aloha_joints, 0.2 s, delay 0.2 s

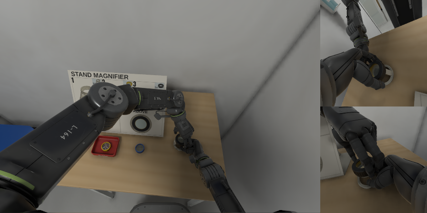R joints -21 11 -15 99 0 -16 68, 409 -109 13, 39 66 -64, 86 -51 0, 10, tips 12 24 104, 12 56 105, 5 36 63, -8 34 55, -18 32 50. L joints 72 -9 -125 45 -37 62 68, 418 -94 57, 0 0 -100, 82 57 -1, 66, tips 12 0 104, 20 -78 106, 5 -79 105, -8 -34 54, -18 -33 48. Torso joints 849. Base. Head 0 54. Camera 126 -2 709, 59 0 -81, 0 -100 0
[1.251, -0.162, -2.187, 0.785, -0.642, 1.078, 1.181, 0.82, 0.012, 0.000, 0.104, 0.020, -0.078, 0.106, 0.005, -0.079, 0.105, -0.008, -0.034, 0.054, -0.018, -0.033, 0.048, -0.369, 0.186, -0.259, 1.728, 0.002, -0.288, 1.192, 0.12, 0.012, 0.024, 0.104, 0.012, 0.056, 0.105, 0.005, 0.036, 0.063, -0.008, 0.034, 0.055, -0.018, 0.032, 0.050, 0.849, 0.000, 0.000, 0.000, 0.000, 0.942]

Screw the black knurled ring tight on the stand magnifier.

[1.341, 0.049, -2.221, 1.254, -0.784, 0.434, 1.913, 0.82, 0.012, 0.000, 0.104, 0.020, -0.078, 0.106, 0.005, -0.079, 0.105, -0.008, -0.034, 0.055, -0.018, -0.033, 0.050, -0.368, 0.186, -0.259, 1.723, 0.001, -0.282, 1.191, 0.15, 0.009, 0.021, 0.104, 0.012, 0.056, 0.106, 0.005, 0.036, 0.063, -0.008, 0.034, 0.055, -0.018, 0.032, 0.050, 0.849, 0.000, 0.000, 0.000, -0.001, 0.942]
